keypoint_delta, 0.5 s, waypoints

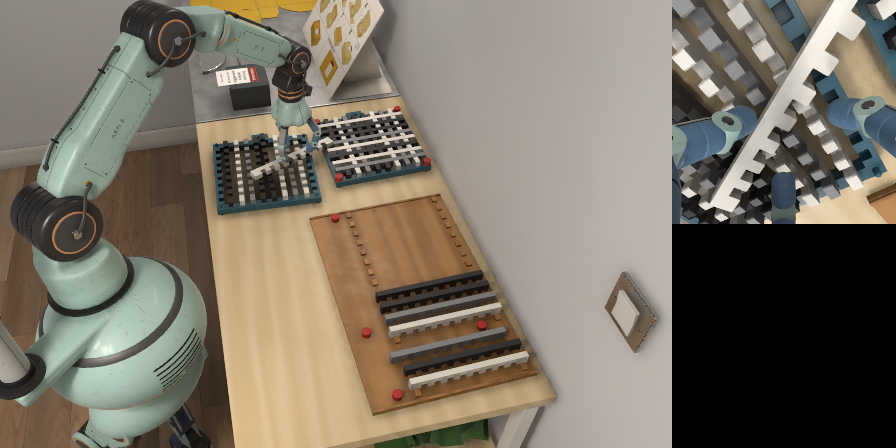R -108 997 1226, -1 100 -3, 60 -2 -80, 56, tips 0 -28 147, 34 20 146, -34 19 147. Base. Camera 1073, 0 72 69, 100 0 0

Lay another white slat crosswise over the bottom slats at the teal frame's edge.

R500526497498497507497502506t500500500i500500500m500500500 B500500500
